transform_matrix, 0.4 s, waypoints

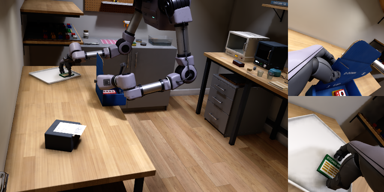R 506 -390 841, -8 -5 -100, 53 -85 0, 64, tips 15 8 124, 24 88 126, 5 87 125, -11 40 66, -27 37 59. L 350 78 971, -13 -92 -36, -99 11 7, 2, tips 14 -40 124, 21 -57 125, 5 -57 124, -12 -43 56, -28 -40 50. Base. Camera 652 1407 1485, -36 -84 -40, -93 34 11
right matrix: 0.843 0.532 -0.075 0.506 0.530 -0.847 -0.049 -0.390 -0.090 0.002 -0.996 0.841; gripper: 0.064; thumb: 0.015 0.008 0.124; index: 0.024 0.088 0.126; middle: 0.005 0.087 0.125; ring: -0.011 0.040 0.066; little: -0.027 0.037 0.059
left matrix: 0.020 -0.991 -0.129 0.350 -0.370 0.113 -0.922 0.078 0.929 0.066 -0.365 0.971; gripper: 0.002; thumb: 0.014 -0.040 0.124; index: 0.021 -0.057 0.125; middle: 0.005 -0.057 0.124; ring: -0.012 -0.043 0.056; little: -0.028 -0.040 0.050
base: 0.000 0.000 0.000

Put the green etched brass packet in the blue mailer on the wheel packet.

right matrix: 0.843 0.532 -0.073 0.505 0.530 -0.846 -0.050 -0.390 -0.089 0.003 -0.996 0.837; gripper: 0.059; thumb: 0.015 0.013 0.124; index: 0.024 0.086 0.126; middle: 0.005 0.084 0.125; ring: -0.011 0.039 0.066; little: -0.027 0.038 0.060
left matrix: 0.020 -0.990 -0.136 0.351 -0.372 0.119 -0.921 0.077 0.928 0.069 -0.366 0.971; gripper: 0.001; thumb: 0.017 -0.064 0.113; index: 0.021 -0.046 0.121; middle: 0.005 -0.043 0.117
